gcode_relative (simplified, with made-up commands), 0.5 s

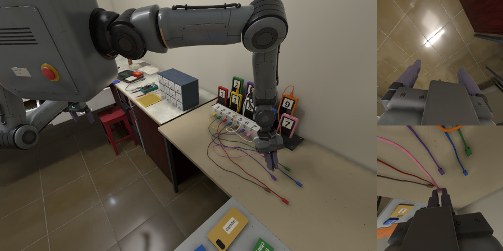R 45 -724 88, -39 -28 -88, 27 -95 18, 11. L 247 304 85, 0 0 -100, 0 -100 0, 94. Base. Camera -455 -502 672, 76 18 -62, 19 -98 -5

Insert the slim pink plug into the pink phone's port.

T1 G91 G1 X49.8 Y-0.5 Z50.7 A0.1 B-17.9 C-10.4 S0.0
